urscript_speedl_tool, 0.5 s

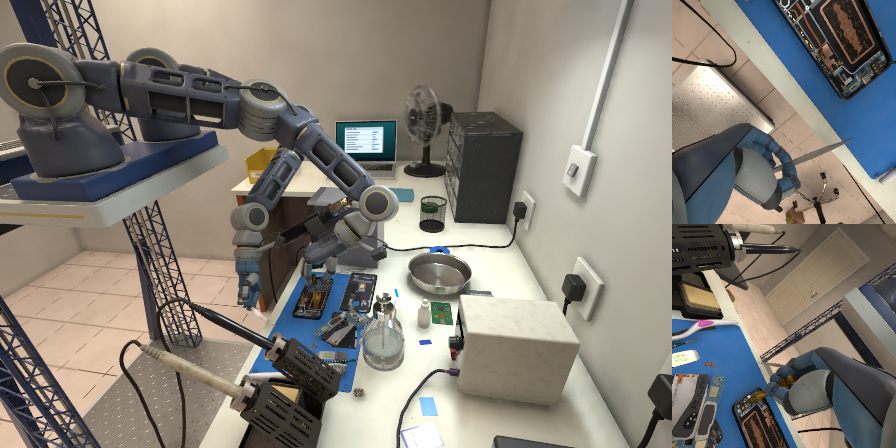R -67 422 558, -20 98 -3, -96 -21 -16, 0, tips 20 36 102, 20 49 106, 4 41 103, -9 32 50. L -234 492 572, -5 32 -95, 4 -95 -32, 0, tips 15 -31 90, 16 -42 92, 5 -37 57, -8 -35 51. Camera 516, -3 45 89, 100 6 0

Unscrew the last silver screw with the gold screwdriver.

speedl(in_tool([-0.003, 0.002, -0.005, -0.01, 0.10, -0.48]), a=5) # right
rq_move(255) # right
set_thumb([0.000, 0.000, 0.000]) # right
set_index([0.000, 0.000, 0.000]) # right
set_middle([0.000, 0.000, 0.000]) # right
set_ring([0.000, 0.000, 0.000]) # right
speedl(in_tool([0.000, 0.000, 0.000, 0.00, 0.00, 0.00]), a=5) # left
rq_move(255) # left
set_thumb([0.000, 0.000, 0.000]) # left
set_index([0.000, 0.000, 0.000]) # left
set_middle([0.000, 0.000, 0.000]) # left
set_ring([0.000, 0.000, 0.000]) # left
